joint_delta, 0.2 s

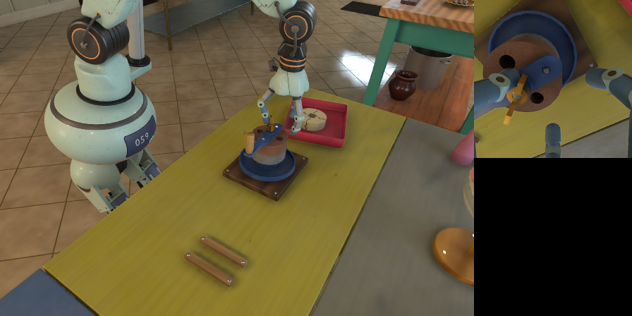R joints -8 25 98 -1 50 -10, 489 69 161, -1 0 -100, 95 32 -1, 74, tips 0 -45 147, 39 22 147, -39 23 147. Torso joints 269. Base. Camera 679 -655 638, -31 70 -64, 90 43 3

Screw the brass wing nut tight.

R492532444499525463501t500499500i500500500m500500499 B500500500
